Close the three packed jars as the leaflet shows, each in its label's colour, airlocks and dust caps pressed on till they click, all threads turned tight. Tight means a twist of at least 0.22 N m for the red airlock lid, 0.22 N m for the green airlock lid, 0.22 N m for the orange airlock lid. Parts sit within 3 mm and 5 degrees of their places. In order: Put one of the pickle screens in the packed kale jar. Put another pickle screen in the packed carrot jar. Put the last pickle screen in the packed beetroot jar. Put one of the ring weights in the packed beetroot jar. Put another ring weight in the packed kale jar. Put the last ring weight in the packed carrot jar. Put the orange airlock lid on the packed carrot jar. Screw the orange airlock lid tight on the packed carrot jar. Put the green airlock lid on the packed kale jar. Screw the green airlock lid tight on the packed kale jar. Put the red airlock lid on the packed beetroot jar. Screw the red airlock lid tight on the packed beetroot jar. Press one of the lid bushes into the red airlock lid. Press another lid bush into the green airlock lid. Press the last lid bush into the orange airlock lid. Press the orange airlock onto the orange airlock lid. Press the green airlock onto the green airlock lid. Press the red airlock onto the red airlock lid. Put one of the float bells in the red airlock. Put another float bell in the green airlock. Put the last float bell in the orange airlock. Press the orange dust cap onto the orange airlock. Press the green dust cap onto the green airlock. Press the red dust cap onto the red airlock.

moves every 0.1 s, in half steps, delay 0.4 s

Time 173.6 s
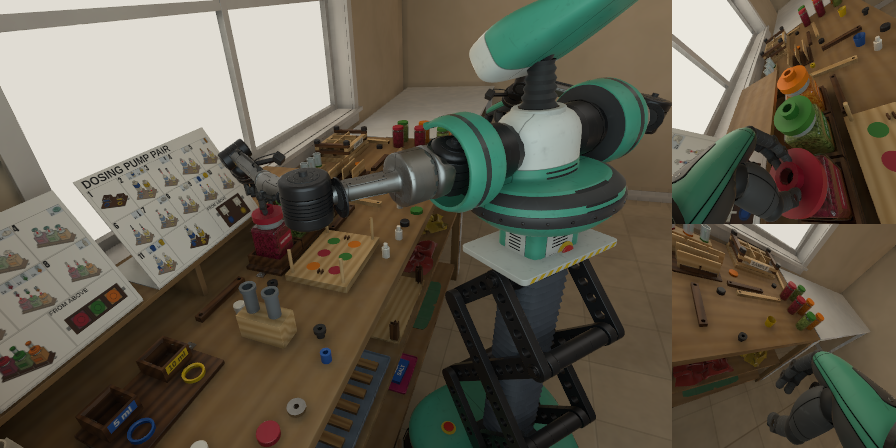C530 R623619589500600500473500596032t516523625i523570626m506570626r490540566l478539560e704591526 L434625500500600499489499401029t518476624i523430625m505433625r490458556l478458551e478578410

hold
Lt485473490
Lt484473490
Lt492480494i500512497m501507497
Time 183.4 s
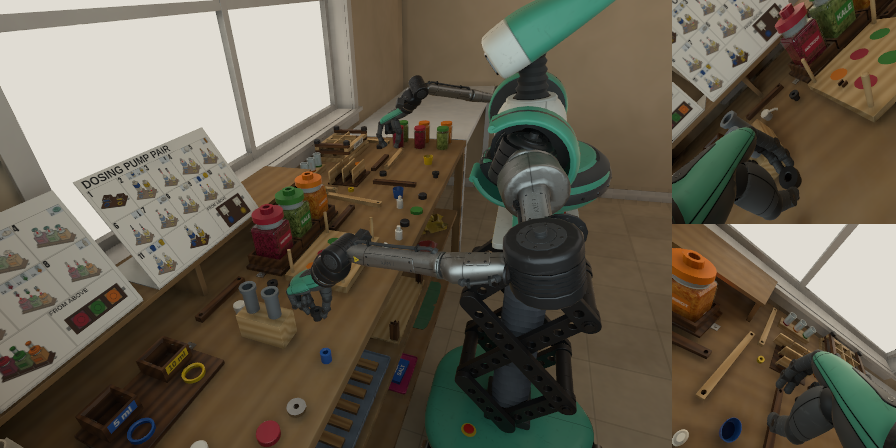C530 R534619594500600499416501554032t516523625i523570626m506570626r490540566l478539560e636591599 L472647415499600500583501443023t515474625i524436626m506436625r490460561l479461555e561585356

L460442584500492500500i499509497r499499498l500499498
L455462593500492500500
L453476598500492500500
L455484601500492500500r500498499
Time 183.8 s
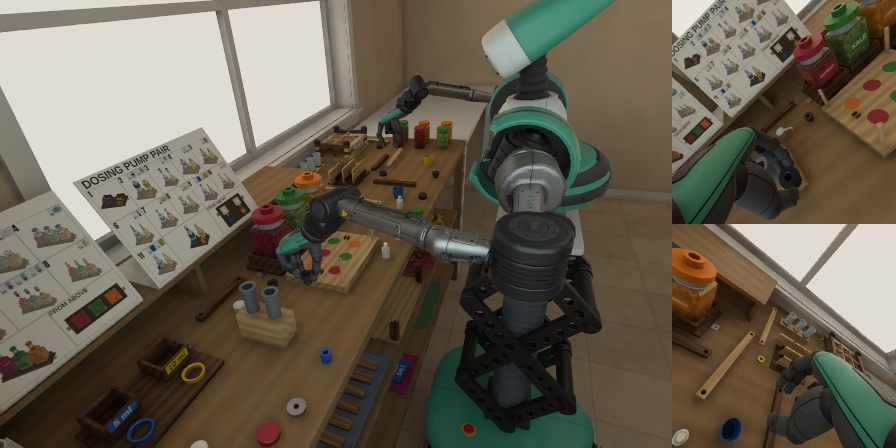C530 R534619594500600500416500554032t516523625i523570626m506570626r490540566l478539560e636591599 L468627424499600500585500447023t515474625i524436626m506436625r491460558l479459552e556583357

L453486600500492500500e420462573
L453488600500492500500e426462579
L453486600499492502500e433464583
L453490600499492502500
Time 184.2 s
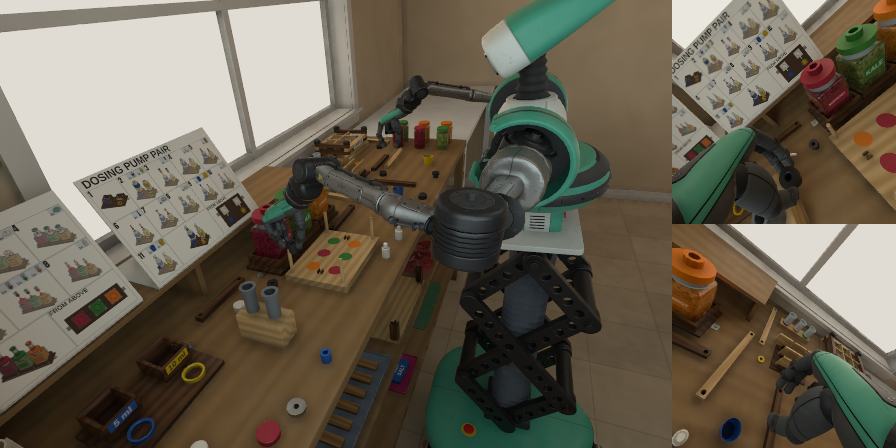C530 R534619594500600500416500554032t516523625i523570626m506570626r490540566l478539560e636591599 L459620444500600500588500452023t515474625i524436626m507436625r490459556l478458551e538576366

L452486602499494502500
L453488600499494502500
L453488598
L456488591501498503500
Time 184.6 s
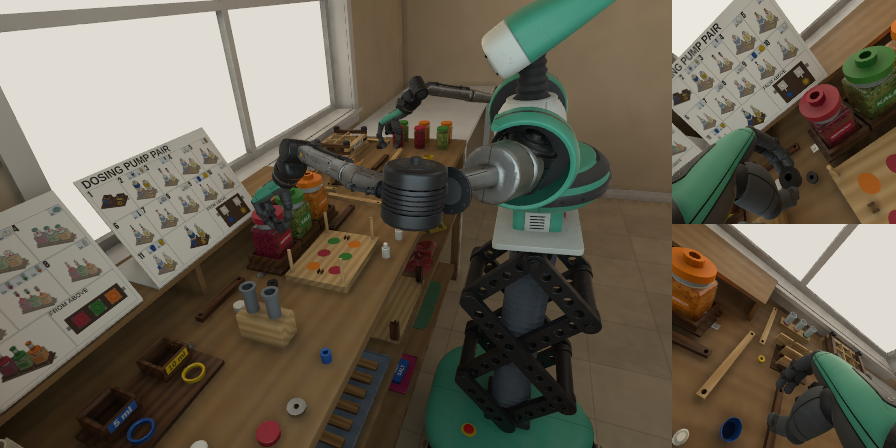C530 R534619594500600499416501554032t516523625i523570626m506570626r490540566l478539560e636592599 L449617465501600500590499457023t515474625i524436626m507436625r490457556l478458551e522568383

L461490582501498503500e479496592
L466492565e487494578
L474494548
L486496525
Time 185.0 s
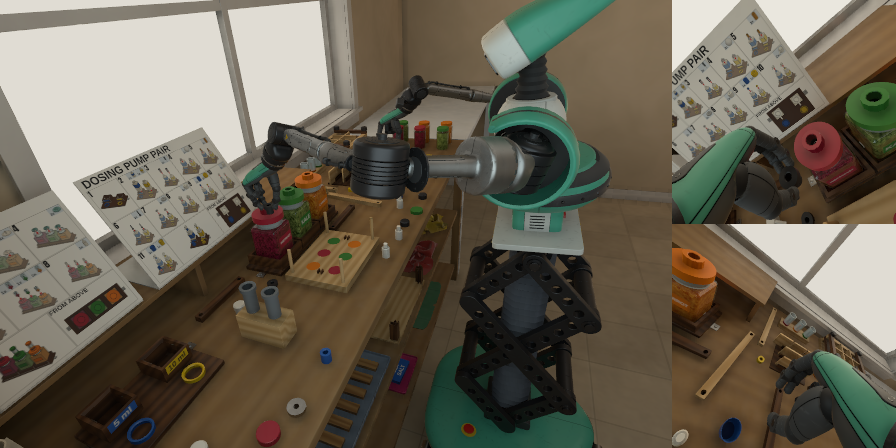C530 R534619594500600500416500554032t516523625i523570626m506570626r490540566l478539560e636591599 L439615486501600499592499460023t515474625i524436626m507436625r490457556l478458551e512565404

hold
hold
hold
hold
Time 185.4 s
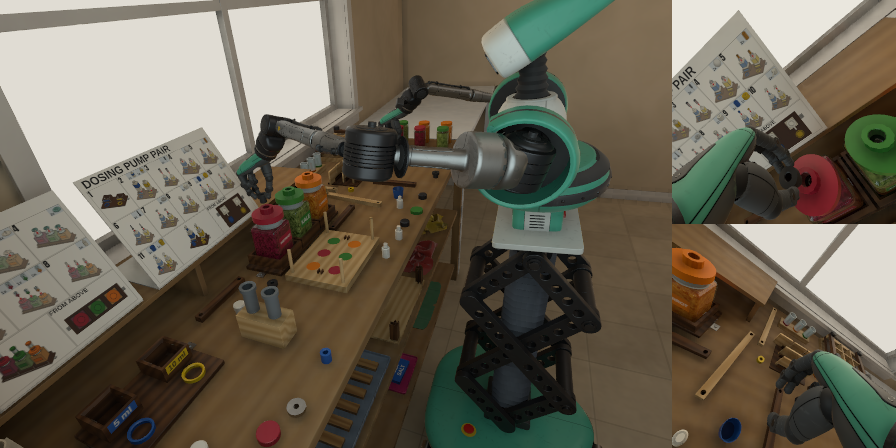C530 R534619594500600499416501554032t516523625i523570626m506570626r490540566l478539560e636591599 L433613499501600500592499461023t515474625i524436626m507436625r490457556l478458551e508564421

hold
L504512501502500501500
L508524502504500501500
L506526502
